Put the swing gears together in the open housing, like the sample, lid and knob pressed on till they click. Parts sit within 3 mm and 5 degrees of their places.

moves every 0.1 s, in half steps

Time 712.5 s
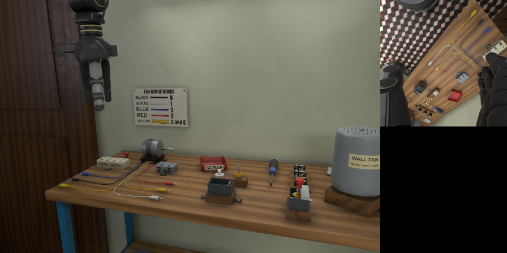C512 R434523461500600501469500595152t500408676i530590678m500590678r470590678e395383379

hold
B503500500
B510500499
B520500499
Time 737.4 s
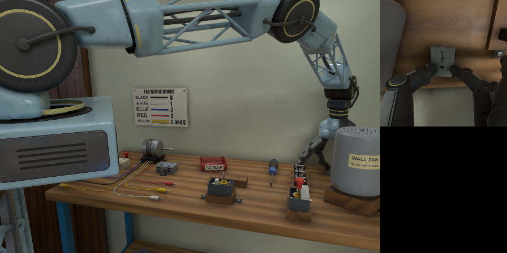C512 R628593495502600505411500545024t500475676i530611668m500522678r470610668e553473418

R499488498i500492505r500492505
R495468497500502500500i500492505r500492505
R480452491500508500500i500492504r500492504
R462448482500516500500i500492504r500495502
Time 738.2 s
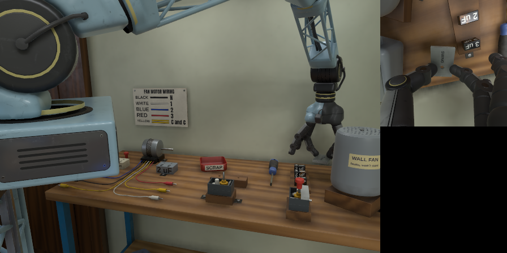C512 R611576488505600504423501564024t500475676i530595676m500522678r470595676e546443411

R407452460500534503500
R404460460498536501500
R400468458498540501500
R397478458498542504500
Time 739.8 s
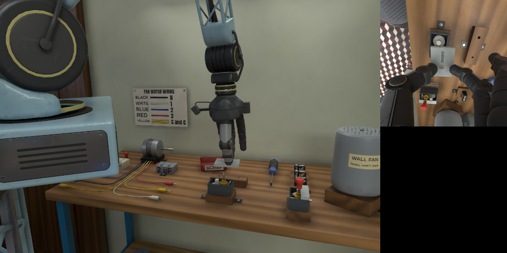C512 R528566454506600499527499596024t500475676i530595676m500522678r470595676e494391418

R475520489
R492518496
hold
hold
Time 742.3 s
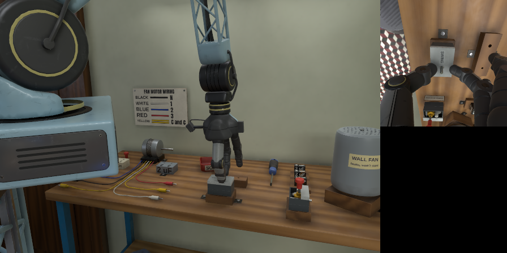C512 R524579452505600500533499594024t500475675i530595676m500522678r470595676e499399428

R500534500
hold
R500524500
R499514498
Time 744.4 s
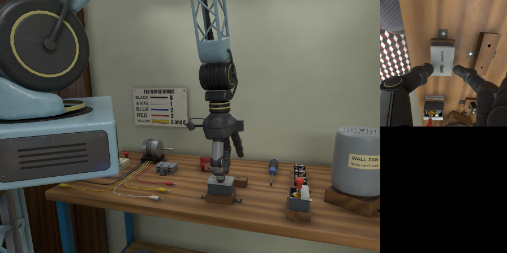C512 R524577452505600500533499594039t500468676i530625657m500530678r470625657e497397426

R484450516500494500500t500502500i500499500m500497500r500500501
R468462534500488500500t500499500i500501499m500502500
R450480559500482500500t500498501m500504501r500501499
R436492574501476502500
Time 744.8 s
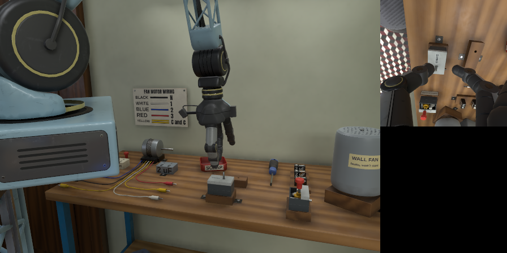C512 R517569459505600500525498597036t500469676i530625657m500528678r470623658e490392423

R427500578501474502500r500502498
R426500580501474502500
R424498581501474502500
R426494583501474502500
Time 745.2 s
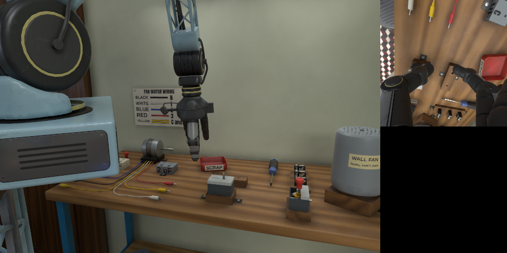C512 R502568476504600502506498600038t500468676i530625657m500529678r470622659e482393431

R427492581501474502500
R429490580501472502500
R429488580501472502500
R427484579501472502500
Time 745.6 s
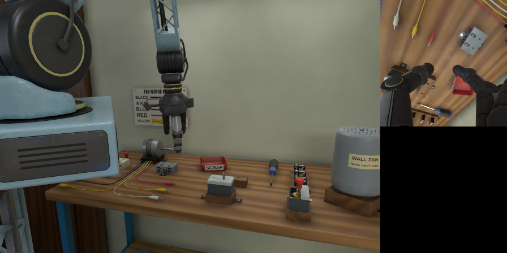C512 R486566493503600503486498599038t500468676i530625657m500529678r470622659e476395438

R427482581503472503500
R427482581503474503500
R429484580501474502500
R429488580501472502500
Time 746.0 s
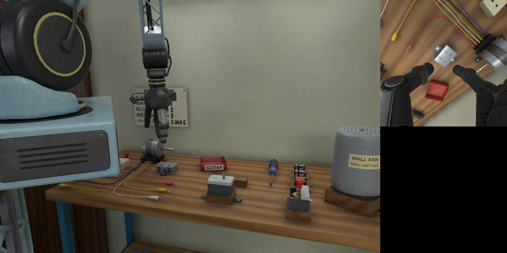C512 R471563510501600503467497594038t500468676i530625657m500529678r470622659e471398443

R427494581501472502500
R427504581503472503500
R427514581503474503500
R427522579501474502500
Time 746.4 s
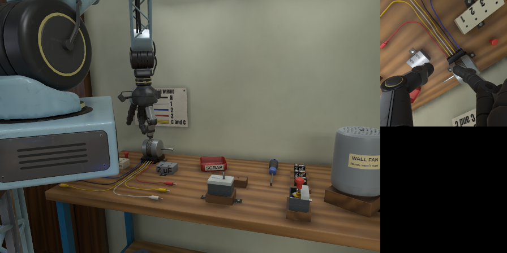C512 R455563528499600504448496586038t500468676i530625657m500529678r470622659e468405453

R430530576501476502500
R430536576501476502500
R434542573501476502500
R434546573501476502500
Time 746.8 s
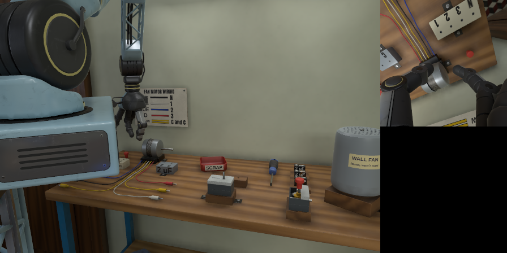C512 R440570544498600503434496575038t500468676i530625657m500529678r470622659e464418465

R434548571503476503500
R440548565501478502500
R459548544503486500500
R479546522503492500500
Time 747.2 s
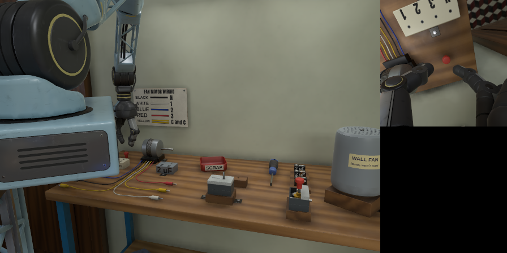C512 R428581557496600502423496564038t500468676i530625657m500529678r470622659e459433476

R494534508
R501520502
hold
hold
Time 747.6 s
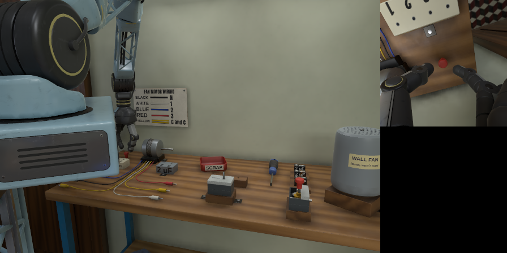C512 R427586558496600503422495563038t500468676i530625657m500529678r470622659e459437478

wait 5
R502500499
hold
hold
hold
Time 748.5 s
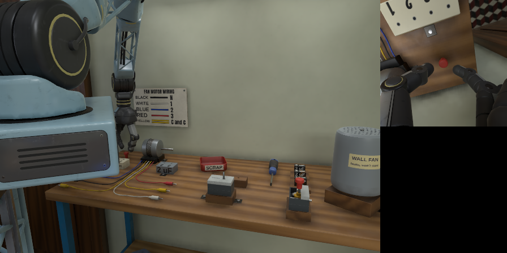C512 R427586558496600503422495563038t500468676i530625657m500529678r470622659e459436478

R499512498t500504500m500497500r500502498
R499524498t500508498i500498502m500490497r500501499
R499530498t500502500i500499500m500499500r500502498
R500524500t500504499i500499501m500496499
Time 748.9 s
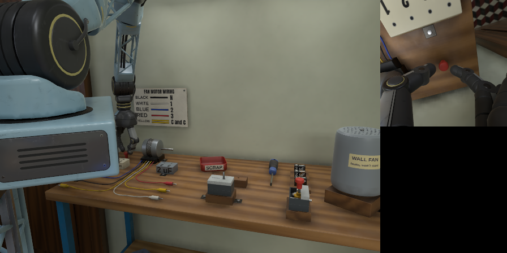C512 R427590558496600503422495563027t500473675i530624658m500523677r470621660e459439480

R500516497t500513496i500497503m500482494r500500499
Rt500502500i500501499m500499501r500503497
Rt500503501i500501499m500500502r500504496
Rt500506498i500500499m500491497r500504496
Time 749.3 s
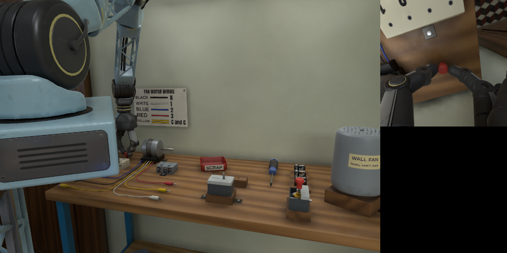C512 R427592558496600503422495563018t500477675i530623659m500519676r470619662e458440480

R500500500t500521492i500494505m500469486r500501499
Rt500531484i500492506m500455472r500497502
R500496500i500492506m500457474r500495504
R500480500t500531484i500492506r500495504
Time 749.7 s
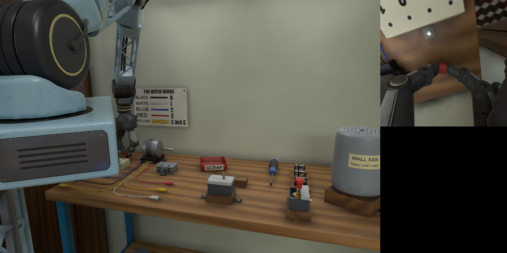C512 R427592558496600503422495563013t500480674i530616664m500516676r470613667e458440480

R502462496t500530485i500492505r500497502
R511454478i500492505r500497502
R521458459500502500500i500492505
R534458438i500492505m500457474r500497502
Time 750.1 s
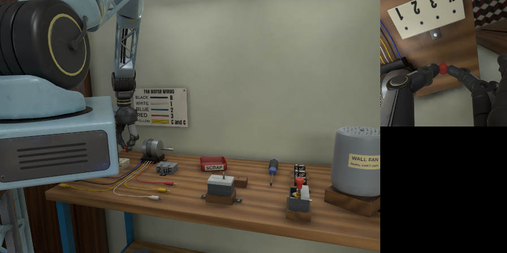C512 R429584554496600504423495563013t500480674i530607670m500516676r470609670e460432476

R541454421498504501500i500492504
R545452410498504501500i500491504
R548454411498504501500
R551458411
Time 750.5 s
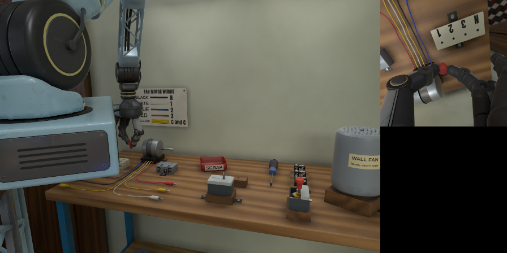C512 R438574536496600504424494565013t500480674i530597675m500516676r470607671e466416464

R555460413497504500500
R562466415
R567472418499504498500
R575478422
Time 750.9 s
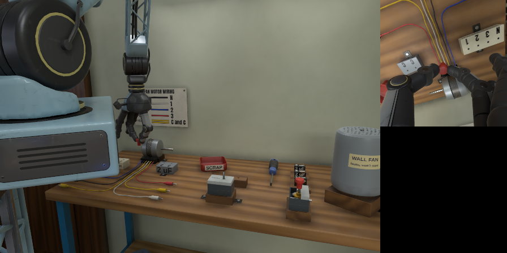C512 R449568520496600504426494567013t500480674i530596675m500516676r470607671e472404451

R578482425498504501500
R583490428498504501500
R586496431497504500500
R587498433497504500500
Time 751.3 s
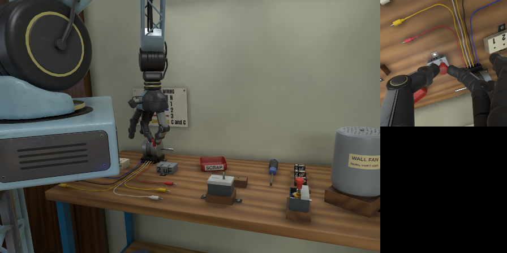C512 R469565503496600504428494569013t500480674i530596675m500516676r470607671e482398439

R587498433500504500500i500499501
R589500432500504500500
R586500431499504498500
R583500431497504500500
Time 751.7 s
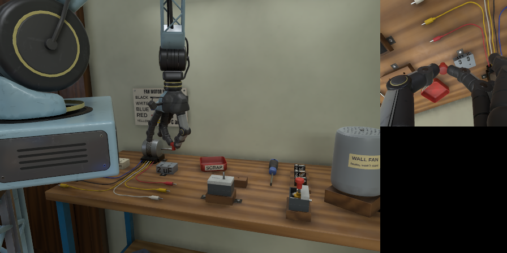C512 R487565489496600504430494571013t500480674i530595676m500516676r470607671e491395428

R581500428498504501500
R581500425500504500500
R578500422499504498500
R574498420499504498500
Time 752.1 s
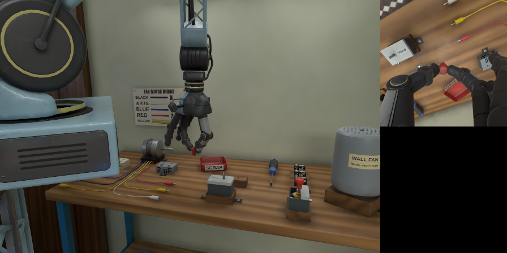C512 R502565475496600504432494573013t500480674i530595676m500516676r470607671e500394416

R573500419500504500500
R573500419500504500500
R568502423499504498500
R551508442499504498500
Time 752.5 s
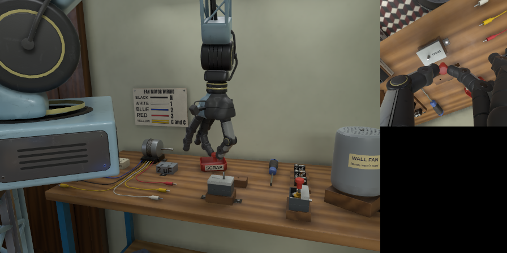C512 R520565456496600504434495575013t500480674i530595676m500516676r470607671e507393403

R533516462
R516520482
R505516493
R498508501
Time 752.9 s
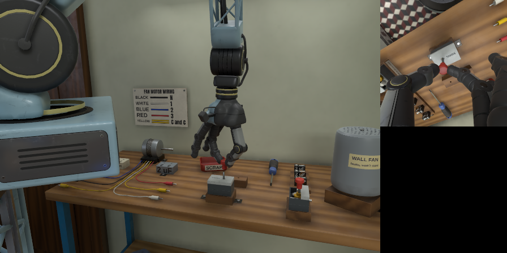C512 R524568451496600504435495576013t500480674i530595676m500516676r470607671e511395401

R498502501500500500500
hold
hold
R499504498499500498500
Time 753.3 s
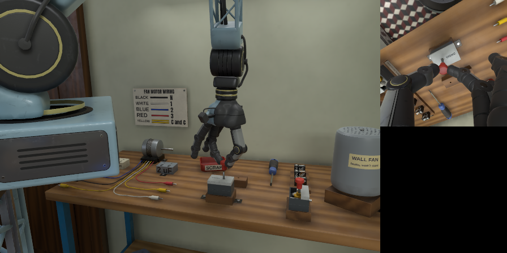C512 R524569451496600504435495576013t500480674i530595676m500516676r470607671e511395402

R499510498
R499514498499500498500
R499514498
hold
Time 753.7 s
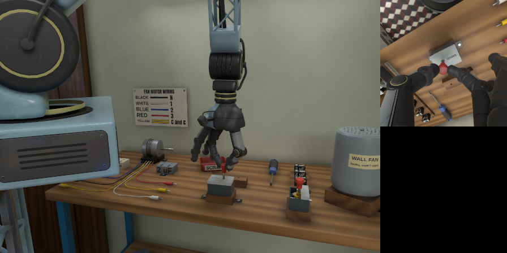C512 R524571450497600503435496576013t500480674i530595676m500516676r470607671e511396405

hold
hold
R500508500
R500518500
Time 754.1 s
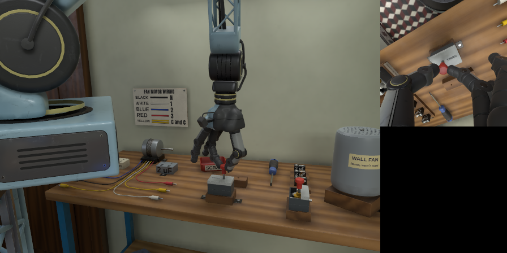C512 R524572450497600503435496576013t500480674i530595676m500516676r470607671e511397406

R500522500
R500520500
R500524500
R500530500
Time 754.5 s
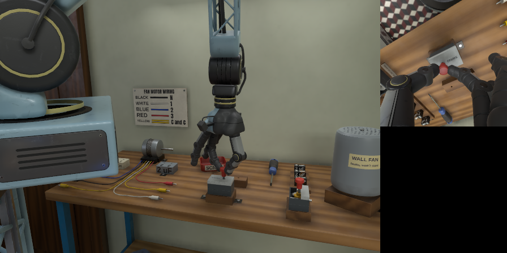C512 R524574451498600503435496575013t500481673i530595676m500517676r470607671e512398408

hold
hold
R500518497
R500508497
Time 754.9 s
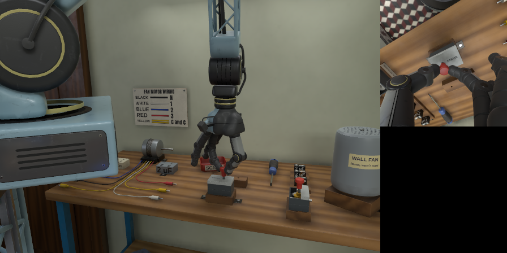C512 R524575451498600503435496575013t500482673i530595676m500518675r470607671e512398408

R499500498
R499492498
R500492497
hold
